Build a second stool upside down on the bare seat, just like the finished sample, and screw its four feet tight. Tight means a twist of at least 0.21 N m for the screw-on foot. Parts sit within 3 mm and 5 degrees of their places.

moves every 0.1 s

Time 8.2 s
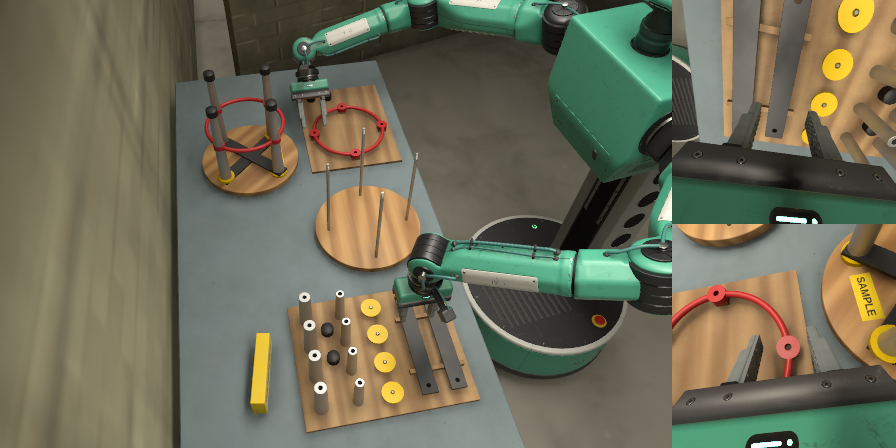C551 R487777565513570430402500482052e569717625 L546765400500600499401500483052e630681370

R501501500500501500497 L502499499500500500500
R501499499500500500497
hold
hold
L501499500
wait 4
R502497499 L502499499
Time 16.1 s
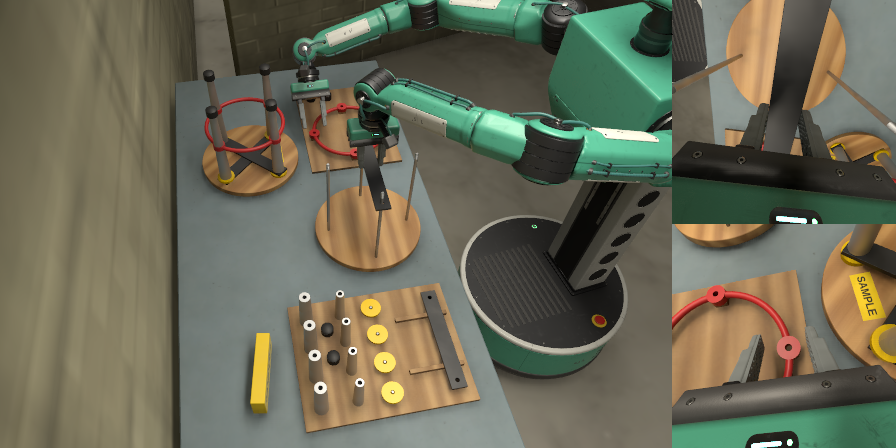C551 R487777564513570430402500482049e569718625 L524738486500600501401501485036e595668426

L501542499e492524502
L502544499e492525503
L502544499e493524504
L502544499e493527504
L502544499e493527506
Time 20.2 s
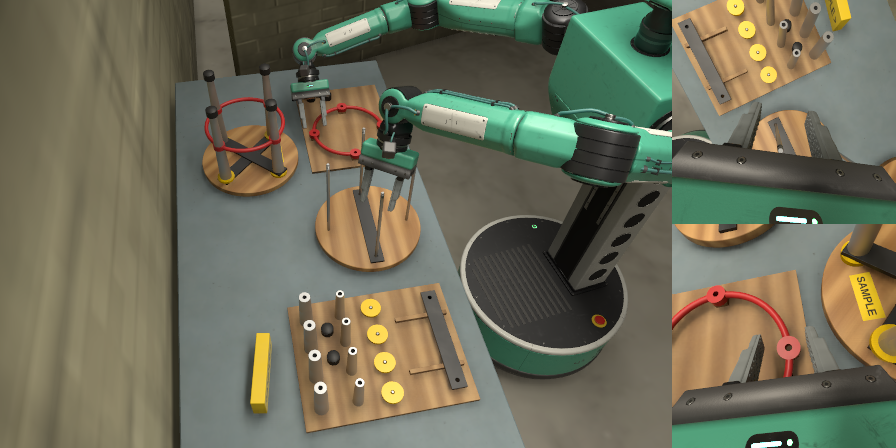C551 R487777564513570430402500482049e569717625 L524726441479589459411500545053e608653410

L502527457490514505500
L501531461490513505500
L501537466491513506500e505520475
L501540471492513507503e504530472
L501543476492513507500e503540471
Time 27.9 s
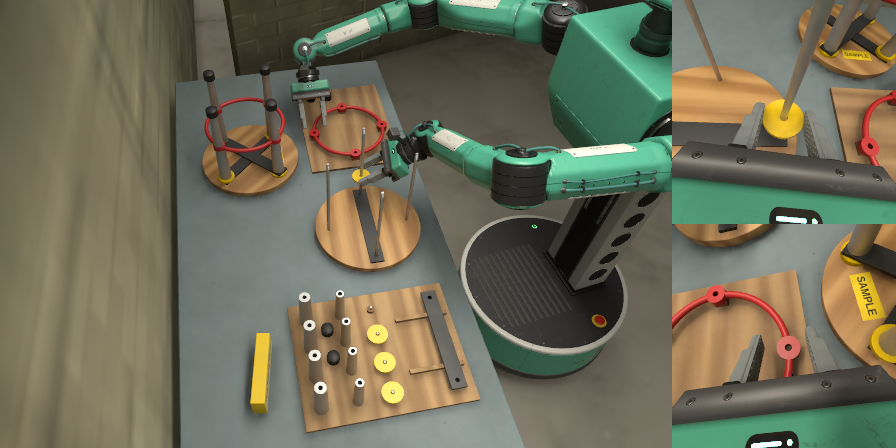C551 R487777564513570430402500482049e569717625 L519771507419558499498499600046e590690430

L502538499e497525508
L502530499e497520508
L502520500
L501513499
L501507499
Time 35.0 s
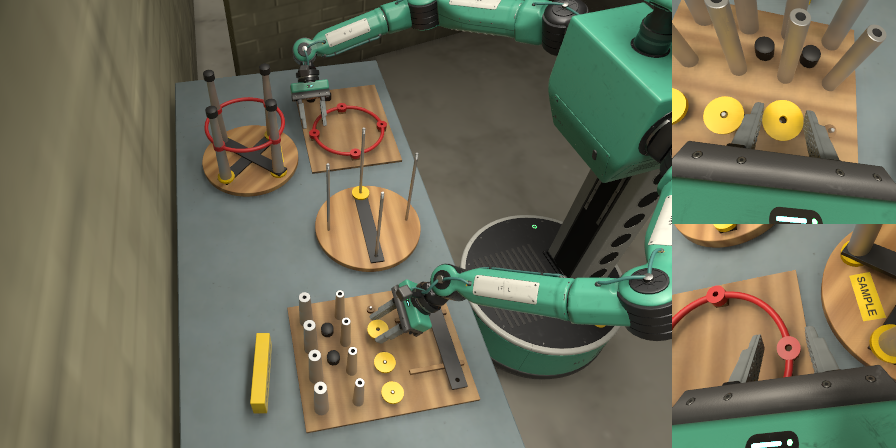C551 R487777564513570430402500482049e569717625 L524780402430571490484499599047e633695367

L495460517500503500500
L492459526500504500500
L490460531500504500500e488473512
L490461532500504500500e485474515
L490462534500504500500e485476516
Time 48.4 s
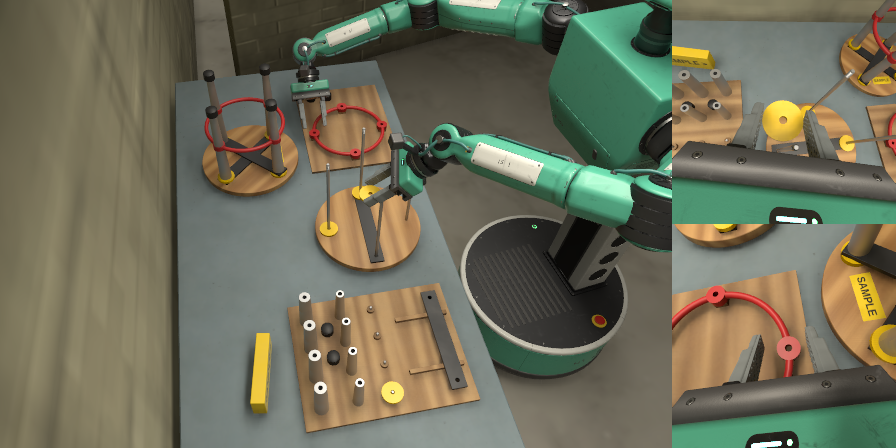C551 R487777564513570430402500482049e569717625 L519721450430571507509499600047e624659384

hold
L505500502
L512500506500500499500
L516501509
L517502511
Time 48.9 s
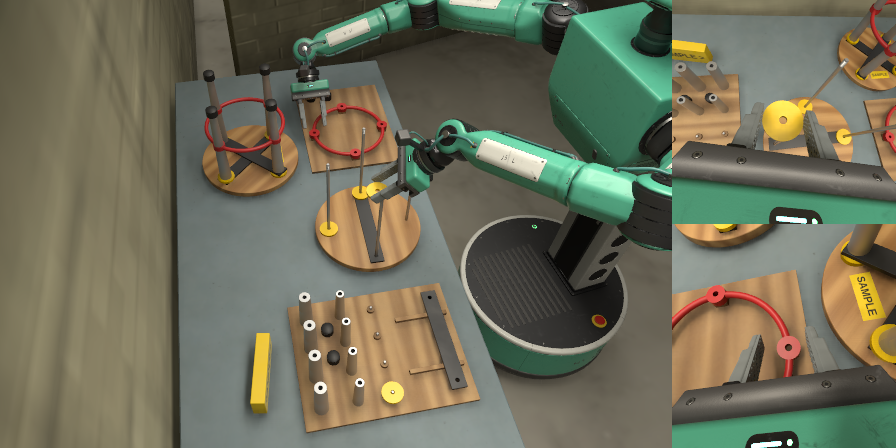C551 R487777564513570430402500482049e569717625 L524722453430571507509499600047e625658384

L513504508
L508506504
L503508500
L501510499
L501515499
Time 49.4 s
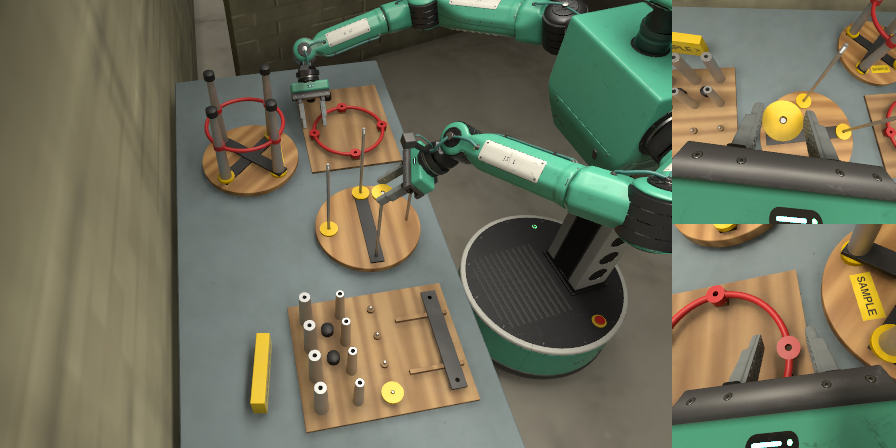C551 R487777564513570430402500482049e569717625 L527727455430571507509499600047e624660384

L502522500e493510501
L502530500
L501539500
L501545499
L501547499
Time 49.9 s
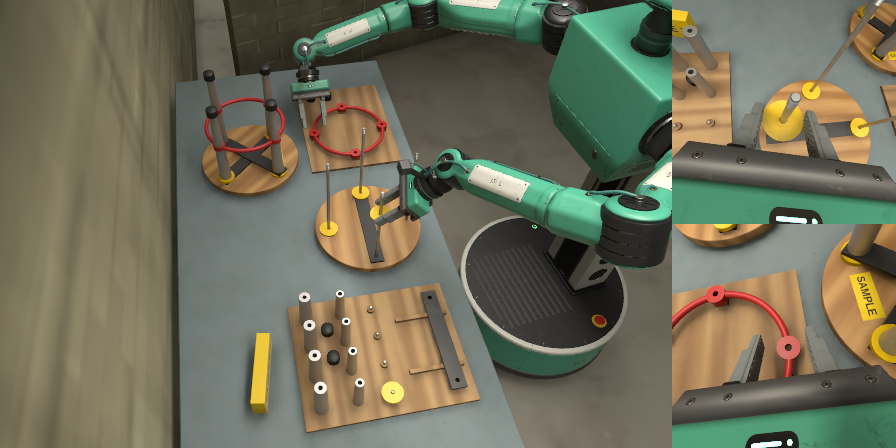C551 R487777564513570430402500482049e569717625 L527747455430572507509499600047e619670383

L502547499
L502546500
L502546500
L501545499
L501542499
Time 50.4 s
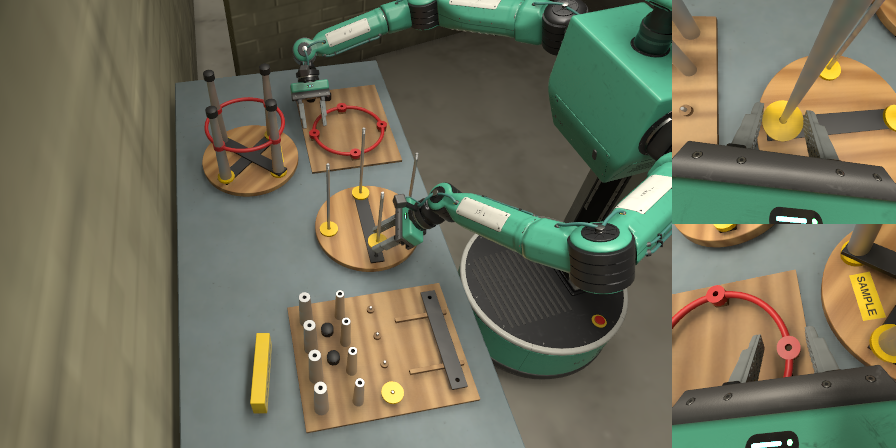C551 R487777564513570430402500482049e569717625 L527773455431572507509499600047e614688384

L502534500
L502525500
L502517499
L501510499
hold
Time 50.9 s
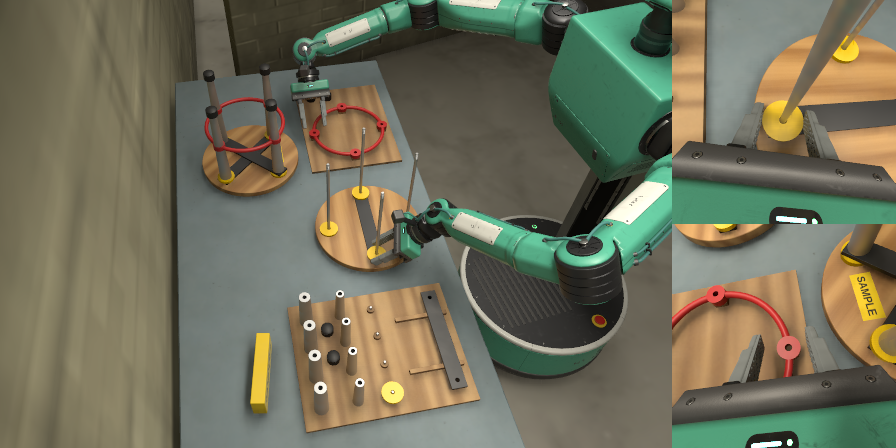C551 R487777564513570430402500482049e569717625 L527784455430571507509499600047e612698385

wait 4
L501499499
hold
hold
L502499499500500500511
hold
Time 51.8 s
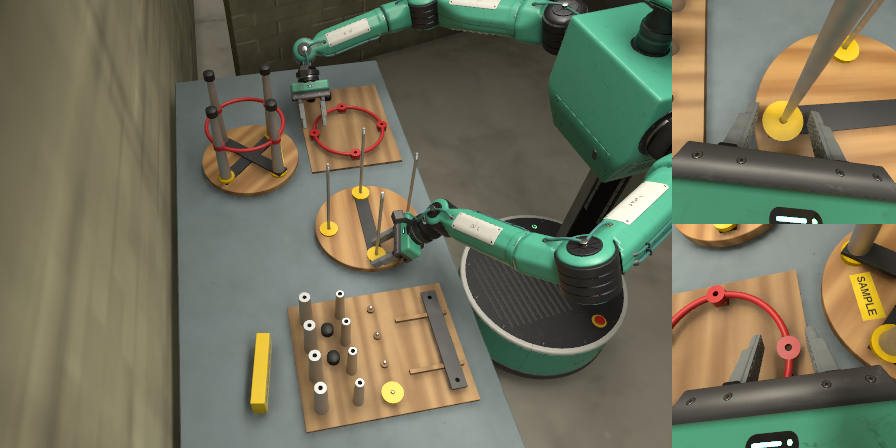C551 R487777564513570430402500482049e569717625 L527784455430572507509499600058e612698385

L501499499
hold
L504496499
L508490499500499500500
L514482498500498500500
L521475495500496500500
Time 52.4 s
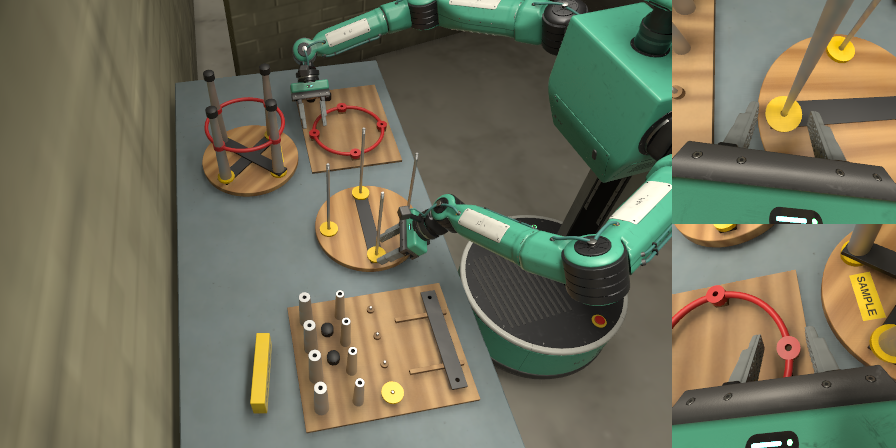C551 R487777564513570430402500482049e569717625 L531778454430572505507499600058e614696383

L522473486500495500500e516481485
L519478474501495500500e521483482
L512485462500494500500
L505493454500493500500
L501498450500494500500
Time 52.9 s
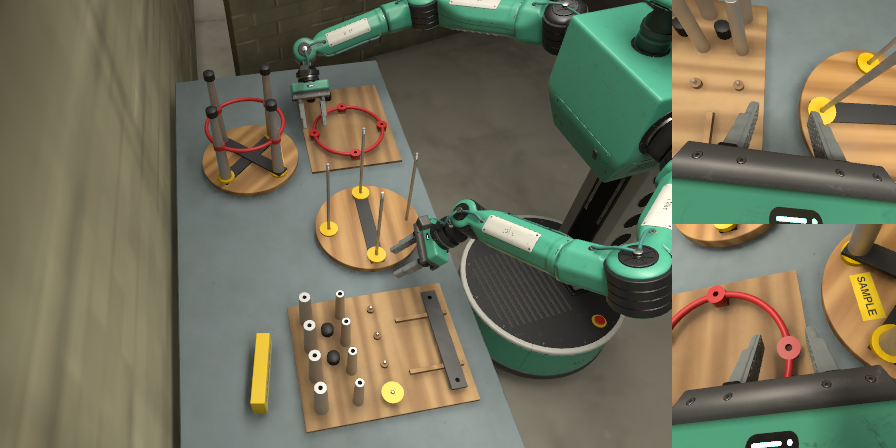C551 R487777564513570430402500482049e569717625 L537770436430572498495499600058e626688372

L499500449500494500500
L497501448500494500500
L497503449500494500500
L497503450499495501500
L497502449499495501500
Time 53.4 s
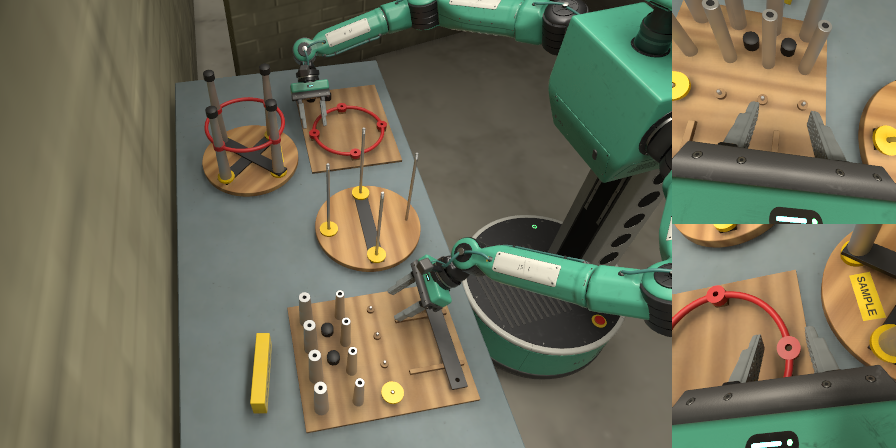C551 R487777564513570430402500482049e569717625 L534772408430571490485499599058e638689364

L498502449500494500500
L498502449500494500500e515507492
L498502450500494500500e513509493
L498503449500494500500
L497505451500494500503
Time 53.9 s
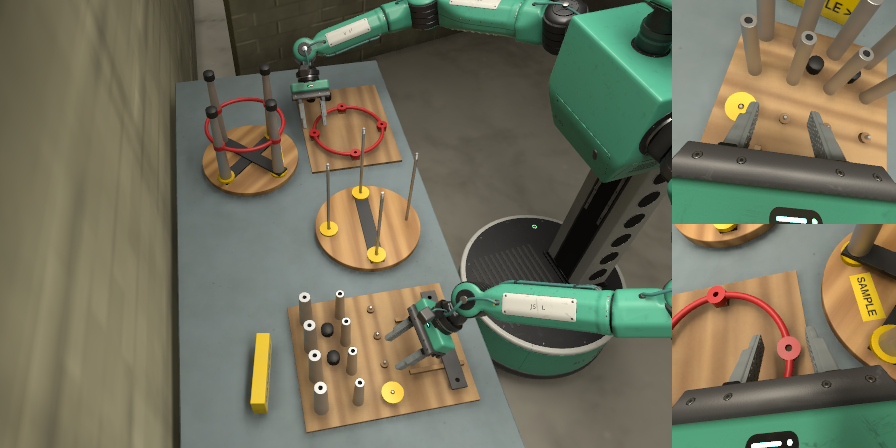C551 R487777564513570430402500482049e569717625 L532774380432571482474499597058e647691360

L498508454499494500500
L499510464499495501500
L500511477500496501500
L500509489
L500503497
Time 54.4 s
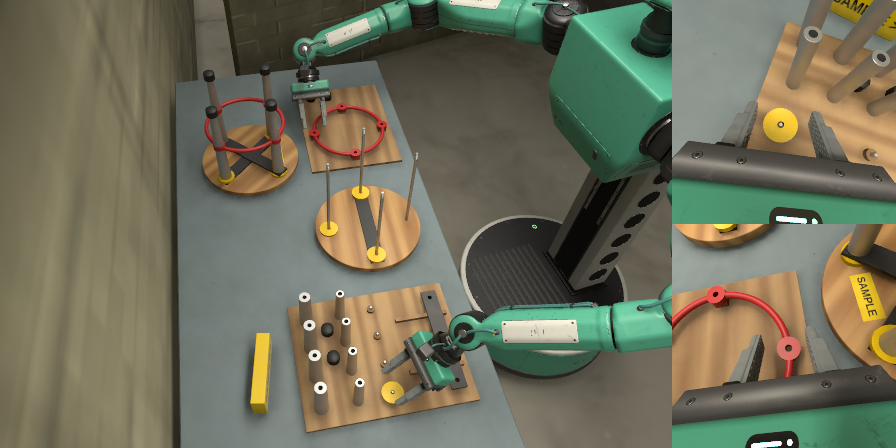C551 R487777564513570430402500482049e569717625 L530779366433571478468499595061e647694359

hold
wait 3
L501500501
hold
L501499501
hold
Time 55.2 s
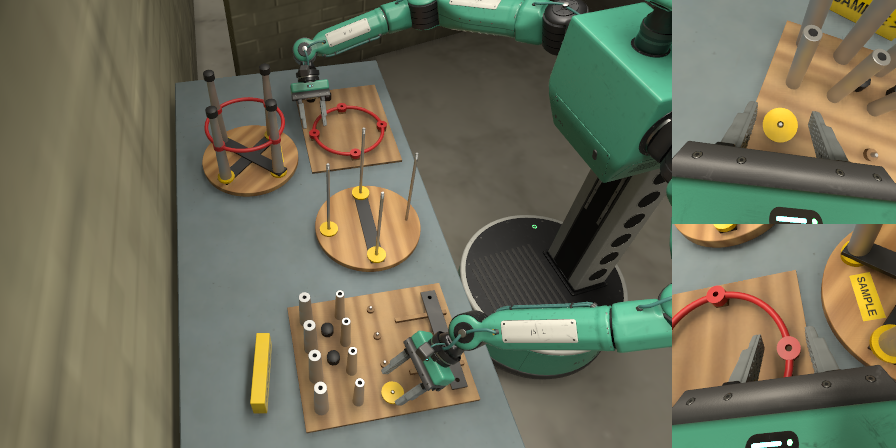C551 R487777564513570430402500482049e569717625 L530779366433571478468499595061e647694359

hold
L501503500
L501507500
L501512501500499500500
L501515501
L501513500
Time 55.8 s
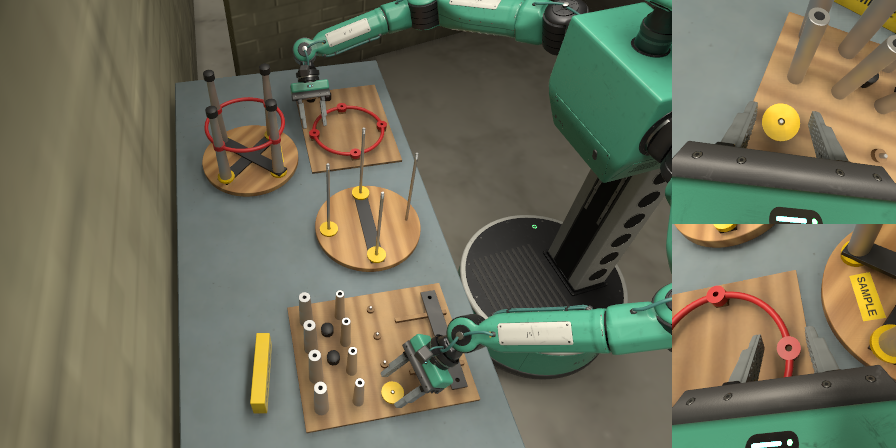C551 R487777564513570430402500482049e569717625 L530785366433571477467499594061e646698360

L501508500
L501504500
hold
hold
L501499500500500500460
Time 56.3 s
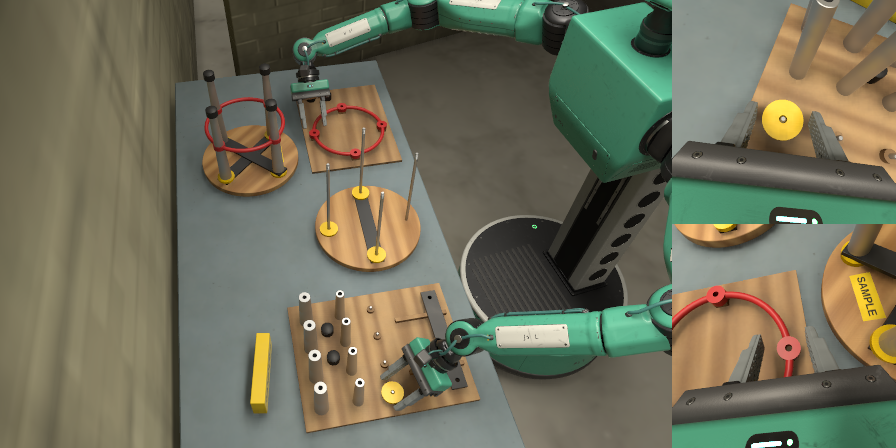C551 R487777564513570430402500482049e569717625 L530787366433571477467499594061e645699360

L501499500500500500460
L501499500500500500460
L501499501500500500490
L501497501500500500490
L501491500500500500490
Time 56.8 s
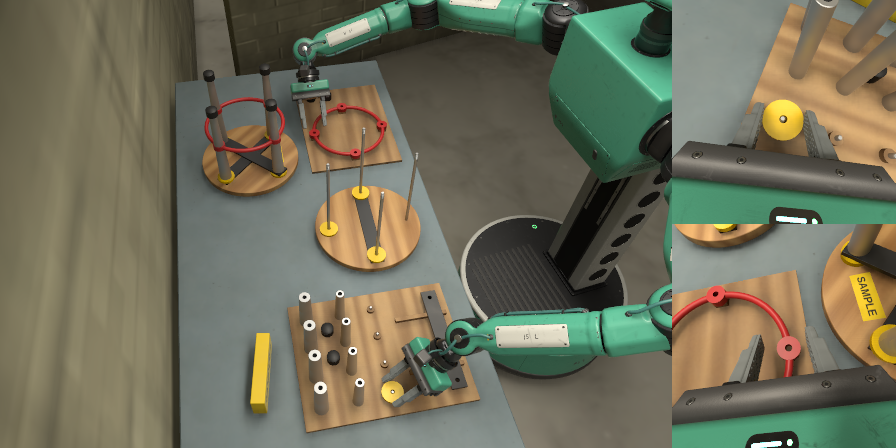C551 R487777564513570430402500482049e569717625 L530787366433571477467499594047e645699360

L501483500
L501475504500501500500
L501469511500503500500
L503466523500504500500e508491497
L504467533500504500500e506493498
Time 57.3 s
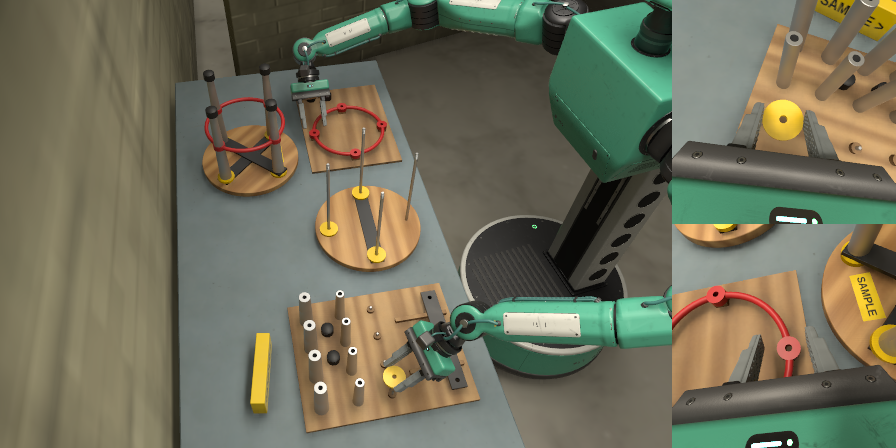C551 R487777564513570430402500482049e569717625 L531773372433571479470499595047e649693359

L504470539500504500500e500488501
L503471543500505500500
L503472545500505500500
L503473545500505500500
L504474543500505500500
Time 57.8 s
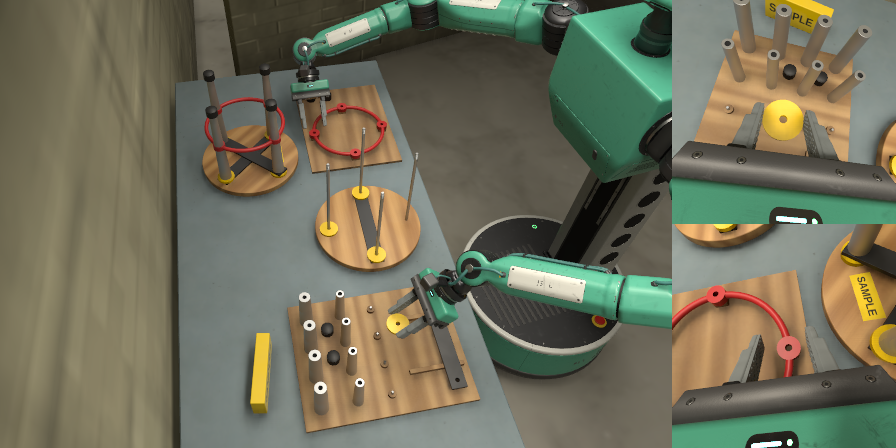C551 R487777564513570430402500482049e569717625 L533758395431571485479500598047e648686360

L504474544500504500500
L504474544500504500500
L504474544501505500500e485485510
L504474544501505500500e485483511
L504473543500505500500e483483513
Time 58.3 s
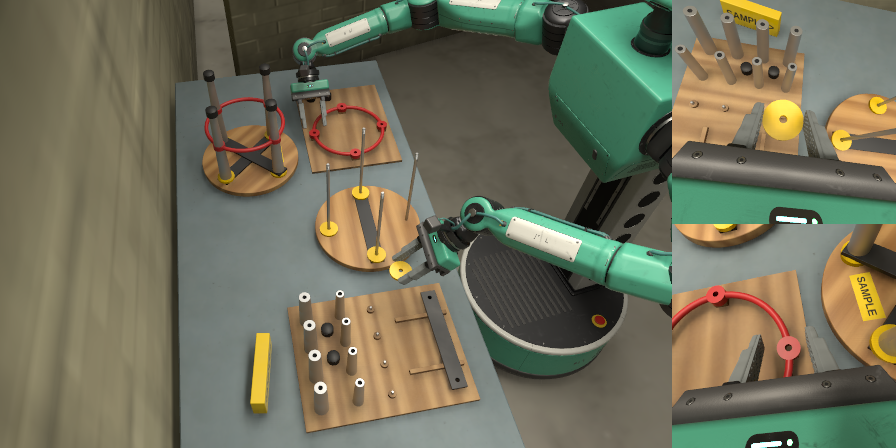C551 R487777564513570430402500482049e569717625 L535744419430571491487499599047e642678364

L504473544500505500500
L504474544500504500500
L504475544500504500500
L505475545500505500500
L505476545500505500500
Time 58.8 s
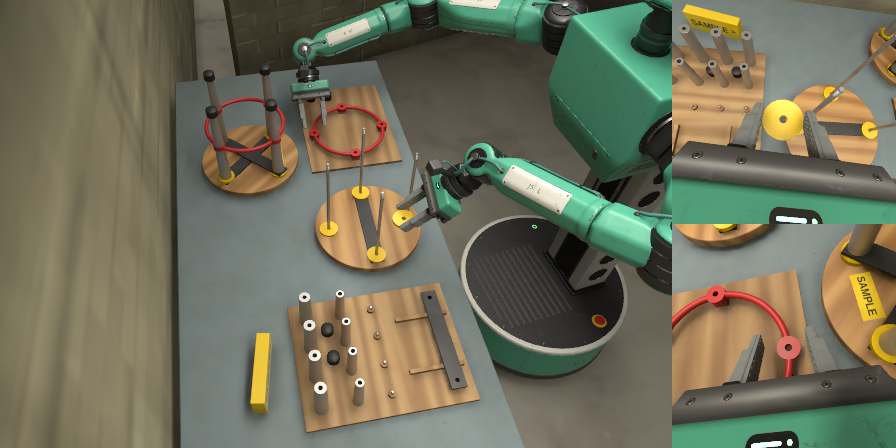C551 R487777564513570430402500482049e569717625 L538730443430571497496500600047e632669372

L505478546500505500500e480482522
L504481547501505500500e479483524
L505485548501505500500
L505490547500505501500
L505495543500504501500
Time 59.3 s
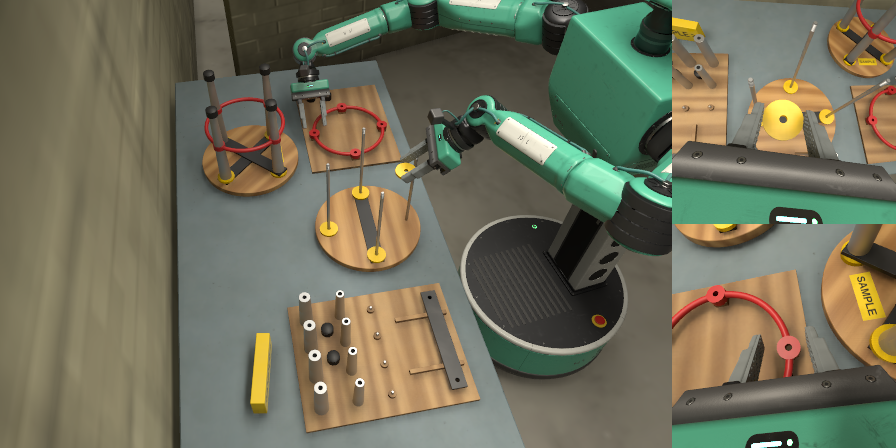C551 R487777564513570430402500482049e569717625 L541721469430571504505500600047e621661386

L504498533500503500500
L503500521500502500500
L502500509
L502499502501501500500
hold
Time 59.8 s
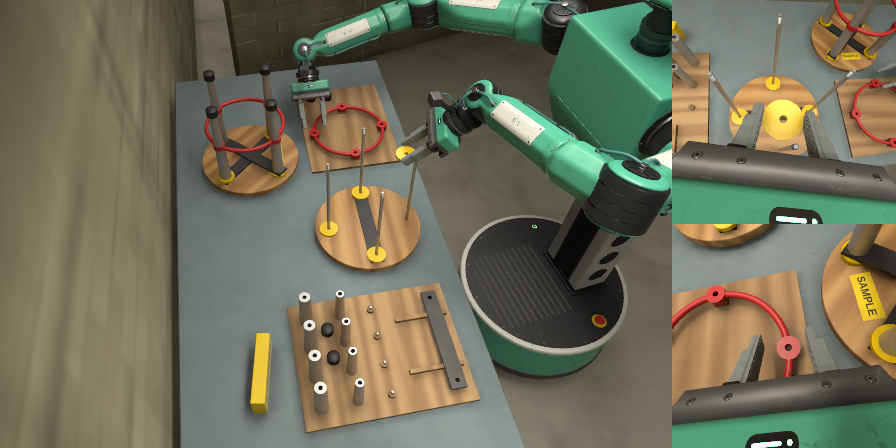C551 R487777564513570430402500482049e569717625 L542721480430571506509500600047e616660392

L501499499
hold
hold
L508500504
L514501509500500499500
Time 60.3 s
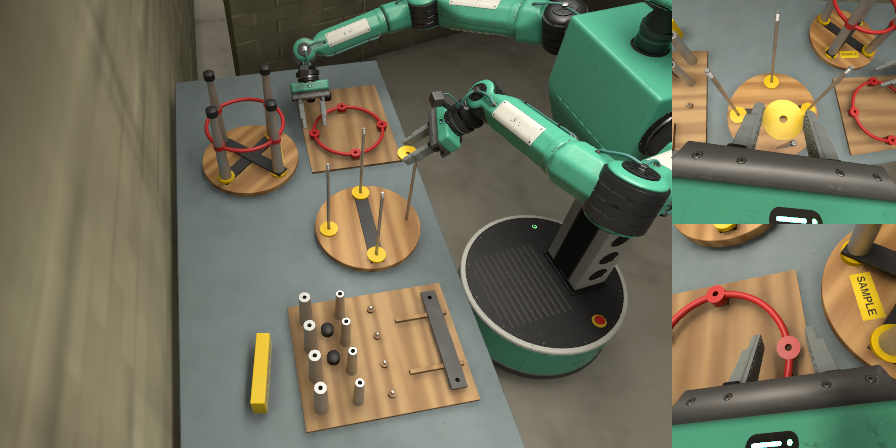C551 R487777564513570430402500482049e569717625 L544722481430571507509499600047e616661392

L517502512
L517503511499500499500
L511505506
L504507502e497501503
L502510500
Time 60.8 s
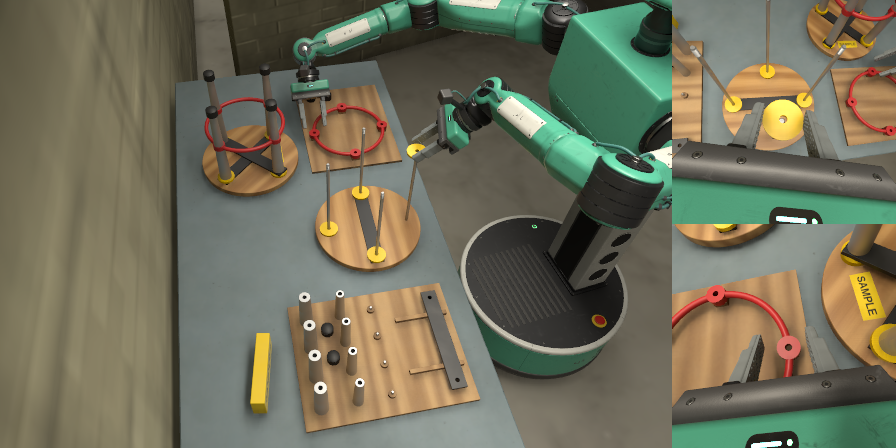C551 R487777564513570430402500482049e569717625 L549725485431572506509500600047e614660395

L502511499
L501518499
L501527499
L501538499
L501544500
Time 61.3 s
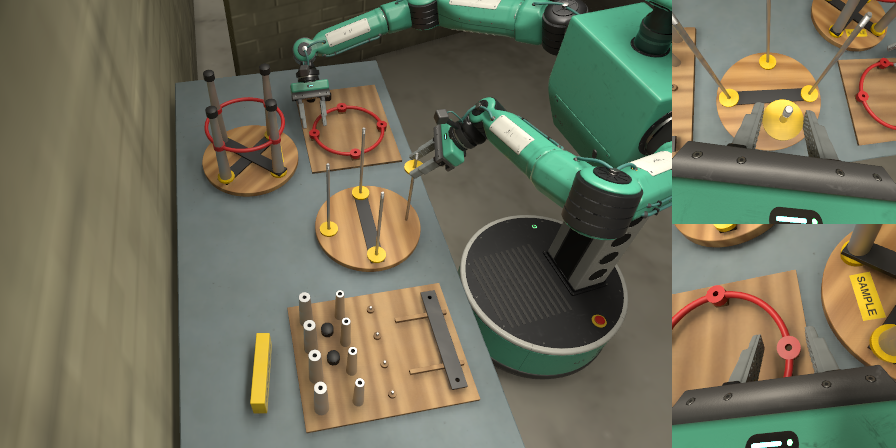C551 R487777564513570430402500482049e569717625 L549740485431572506509500600047e610667396

L502547500
L502547499
L501547499
L501547500
L502547500
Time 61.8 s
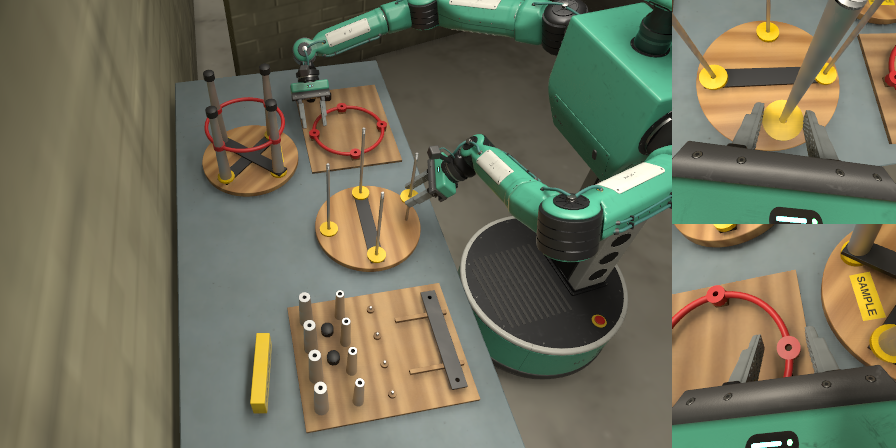C551 R487777564513570430402500482049e569717625 L549766485431572506509500600046e603686398

L502545499501500500500e493532507
L502539499
L501531500
L501522500
L502514499
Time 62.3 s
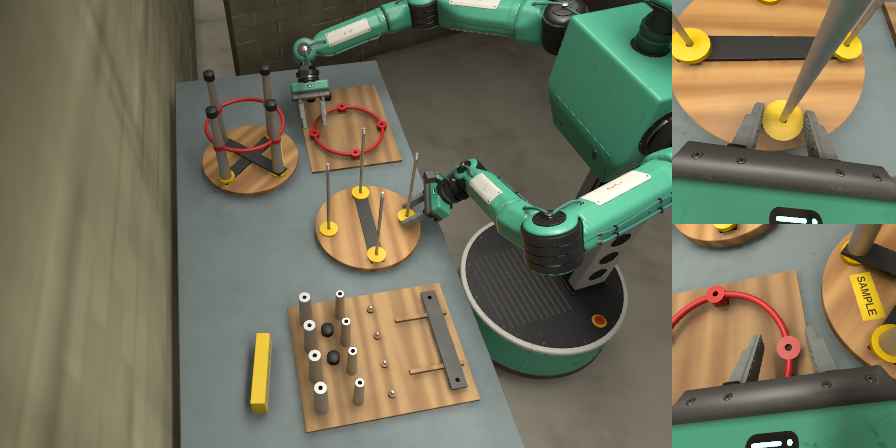C551 R487777564513570430402500482049e569717625 L549784485431572507509499600046e601700400

L502506499
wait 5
L501499499
hold
hold
L501499499500500500512
hold
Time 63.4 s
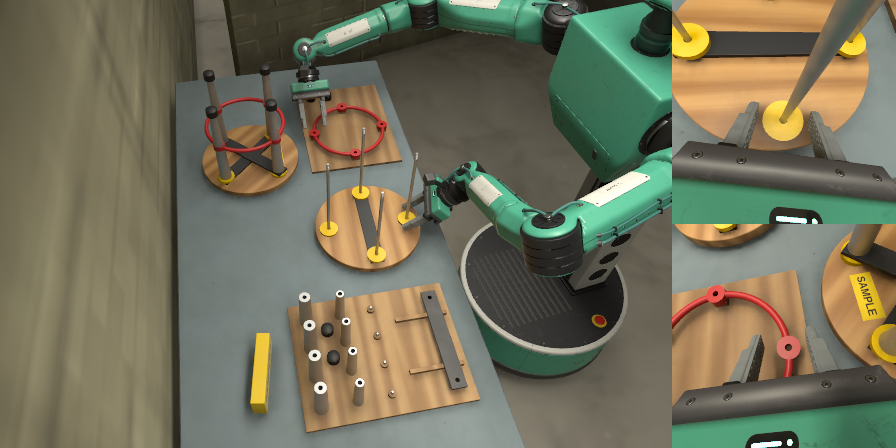C551 R487777564513570430402500482049e569717625 L549785485431573507509499600058e601701400

hold
hold
L503496499500498500500
L507492499500496499500
L512486498500493498500
L519479497500489496500
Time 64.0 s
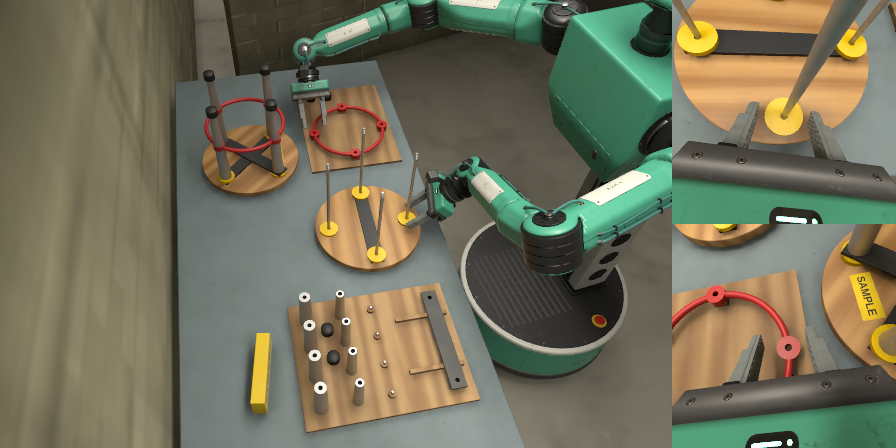C551 R487777564513570430402500482049e569717625 L552782484433574503502499600058e601699400

L522476494500486495500
L521477490500484495500
L518481484501483494500
L513484478501483494500
L509488472502483495497
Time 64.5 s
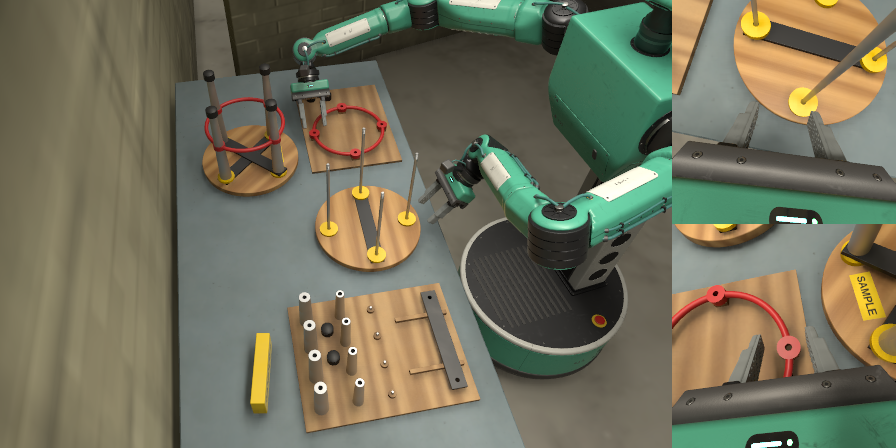C551 R487777564513570430402500482049e569717625 L561771477443580485473499596058e602693399

L506492468502483495497
L504494466502484495500
L503495466502484495500
L503495466503483495500
L503496466503483495500e515495481
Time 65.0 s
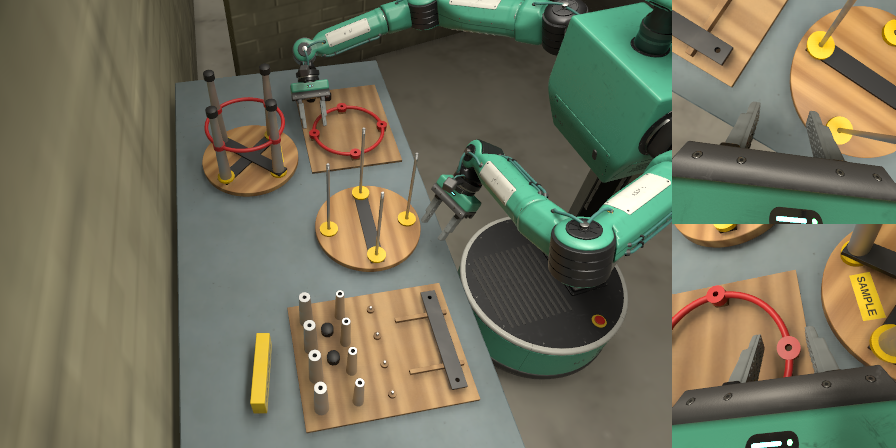C551 R487777564513570430402500482049e569717625 L562768459458586473445499583055e609692388

L503496465503484496500
L503495466503484496500
L503495466504484496500
L502495466505483497500
L503496466504483497500
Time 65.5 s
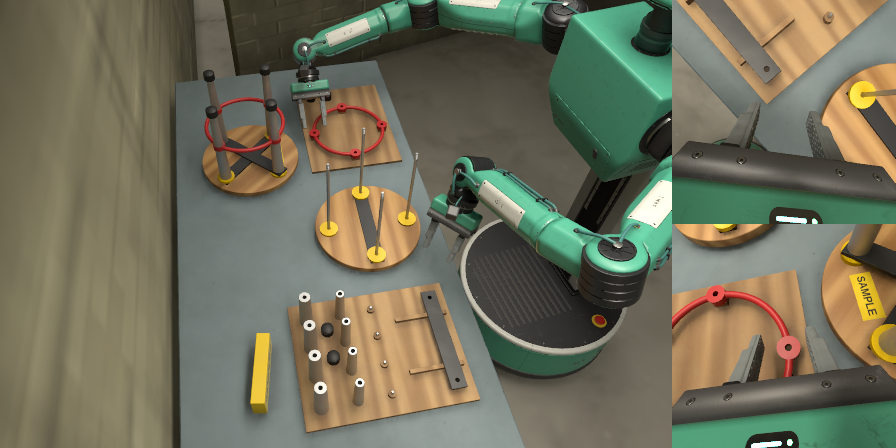C551 R487777564513570430402500482049e569717625 L563766440474591468421499562055e619691378

L503495467504484497500
L503495467505484497500
L503495467505484498500
L502495468505484498500
L502495468505484498500e515499490
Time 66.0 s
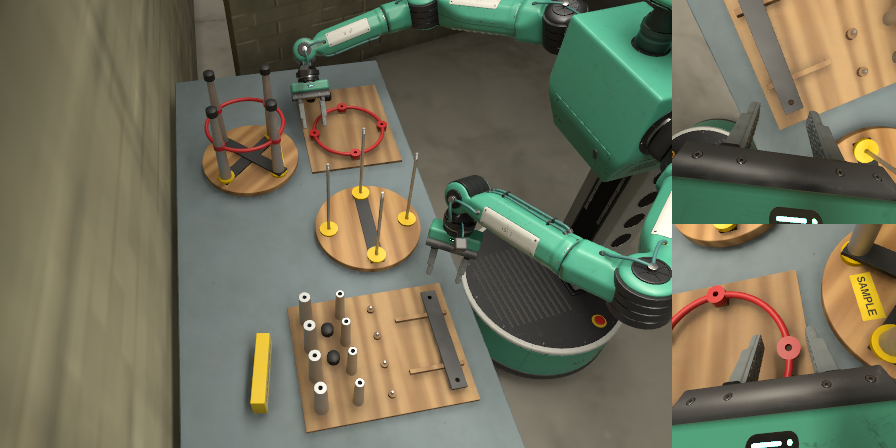C551 R487777564513570430402500482049e569717625 L563764422489595471406500535055e630692369

L503496468505484499497e516499490
L502495468505484499500e516502490
L502496469506483499500e515504491
L502498470506483500500e516503491
L502501473505484500500e513503493
